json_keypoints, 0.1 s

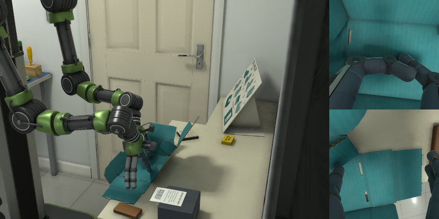R 598 -161 834, 22 -15 -96, -7 -99 14, 126, tips 0 -75 145, 12 74 147, -12 74 147. L 562 24 803, 45 6 -89, -3 -100 -8, 20, tips 0 32 146, 12 22 98, -12 -31 147. Base. Camera 1027 -1195 1563, -29 88 -39, 95 32 1
{"right": {"points": [572.2, -142.6, 949.6, 603.3, -88.8, 823.6, 593.2, -233.1, 844.2], "thumb": [0.0, -74.7, 145.5], "index": [11.5, 73.7, 146.7], "middle": [-11.5, 74.0, 146.6]}, "left": {"points": [508.0, 17.3, 910.0, 561.6, 4.3, 801.6, 562.7, 44.0, 804.7], "thumb": [0.0, 32.3, 145.9], "index": [11.5, 21.6, 97.6], "middle": [-11.5, -31.0, 146.7]}, "base": [0.0, 0.0, 0.000]}

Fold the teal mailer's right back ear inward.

{"right": {"points": [571.9, -133.6, 971.4, 605.3, -79.4, 846.2, 595.1, -223.8, 866.3], "thumb": [0.0, -76.6, 144.9], "index": [11.5, 73.6, 146.8], "middle": [-11.5, 73.3, 147.0]}, "left": {"points": [509.1, 16.1, 899.0, 561.4, 1.0, 789.2, 562.6, 50.7, 794.3], "thumb": [0.0, 42.7, 147.8], "index": [11.5, 21.5, 96.9], "middle": [-11.5, -30.8, 146.7]}, "base": [0.0, -0.1, 0.000]}
